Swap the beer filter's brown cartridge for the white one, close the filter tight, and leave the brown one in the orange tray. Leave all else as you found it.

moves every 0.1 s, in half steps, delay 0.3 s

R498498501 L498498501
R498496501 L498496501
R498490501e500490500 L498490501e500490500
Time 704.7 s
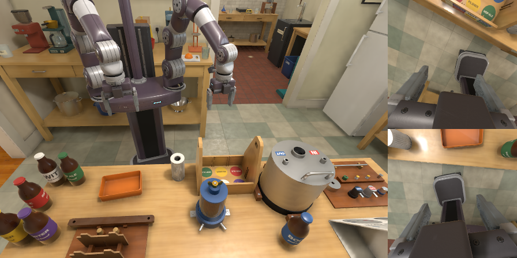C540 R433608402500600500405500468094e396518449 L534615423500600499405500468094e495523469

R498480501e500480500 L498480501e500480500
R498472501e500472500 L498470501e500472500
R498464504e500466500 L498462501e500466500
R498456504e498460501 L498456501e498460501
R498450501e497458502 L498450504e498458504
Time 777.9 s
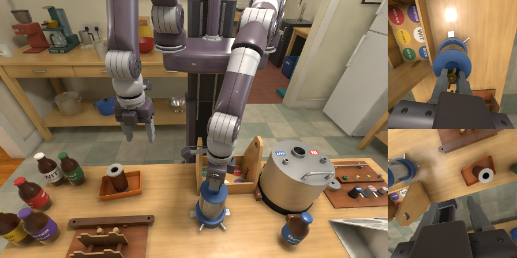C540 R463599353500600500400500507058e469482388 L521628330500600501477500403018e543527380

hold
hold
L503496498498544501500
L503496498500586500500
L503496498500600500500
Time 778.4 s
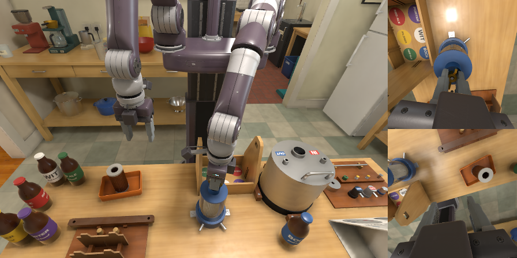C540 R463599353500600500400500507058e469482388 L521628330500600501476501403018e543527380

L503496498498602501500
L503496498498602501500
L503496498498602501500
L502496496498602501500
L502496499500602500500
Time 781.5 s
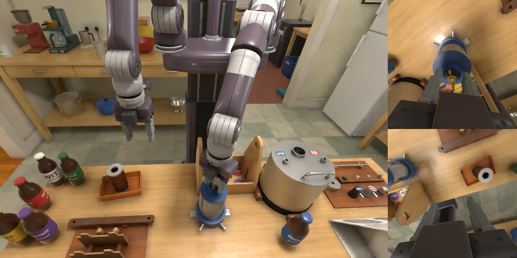C540 R463599353500600500400500507058e469482388 L521628330500600501424499565042e543528380

L509420520500500500540
L520424542500500500540
L528434561500500500540
L534450574502500499513
L534464574
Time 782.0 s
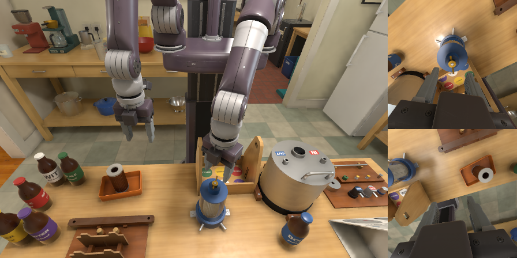C540 R463599353500600500400500507058e469482388 L522613332499600500424499565068e544514382

L528476558
L519484538
L509492520
hold
hold
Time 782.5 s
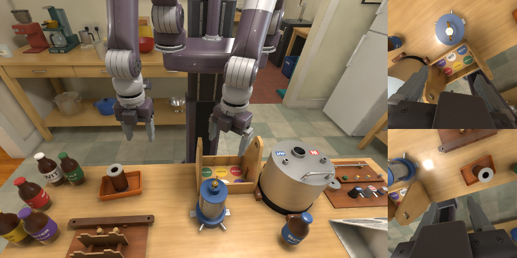C540 R463599353500600500400500507058e469482388 L530602349499600500424500565094e548493392

hold
hold
hold
hold
hold
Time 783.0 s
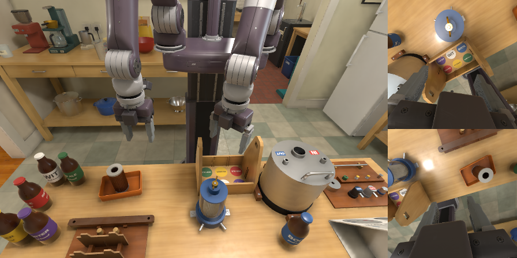C540 R463599353500600500400500507058e469482388 L530602350500600500424499565094e549492393

hold
hold
hold
hold
hold
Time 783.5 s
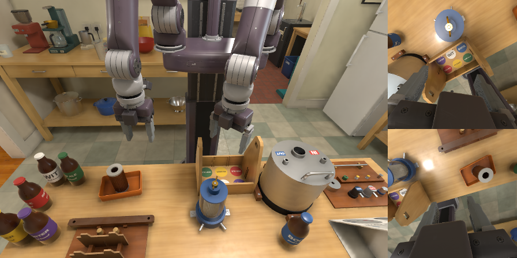C540 R463599353500600500400500507058e469482388 L530602350500600501424499565094e549492393

done
